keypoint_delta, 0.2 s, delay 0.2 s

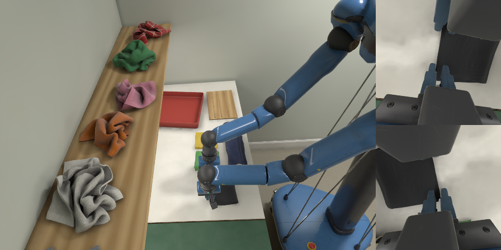R 13 1061 763, -5 97 -24, -100 -5 1, 13. L 14 1061 674, 4 98 21, 100 -4 -1, 13. Base. Camera 1855, -5 68 73, 100 8 0

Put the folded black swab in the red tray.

R508479502492502499469494500 L511478490487504500461494501 B500500500
